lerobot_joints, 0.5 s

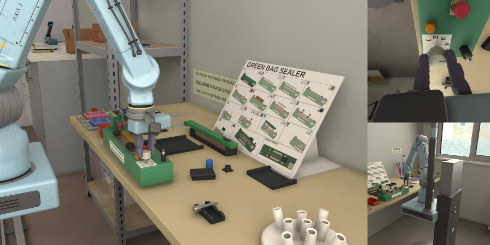R joints 44 25 20 133 -28 30 -114, 381 -164 91, -1 0 -100, 98 19 -1, 23. Torso joints 457. Base. Camera 79 -977 417, 44 85 -28, 89 -46 0
{"j1.pos": 43.5, "j2.pos": 24.9, "j3.pos": 20.3, "j4.pos": 132.9, "j5.pos": -28.3, "j6.pos": 29.7, "j7.pos": -114.4, "grip.pos": 32, "t1.pos": 457.0, "forward.pos": 0.0, "left.pos": 0.0, "turn_left.pos": 0.0}

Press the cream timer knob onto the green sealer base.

{"j1.pos": 42.1, "j2.pos": 26.1, "j3.pos": 18.6, "j4.pos": 133.3, "j5.pos": -28.7, "j6.pos": 27.2, "j7.pos": -111.5, "grip.pos": 0, "t1.pos": 457.0, "forward.pos": 0.0, "left.pos": 0.0, "turn_left.pos": 0.0}
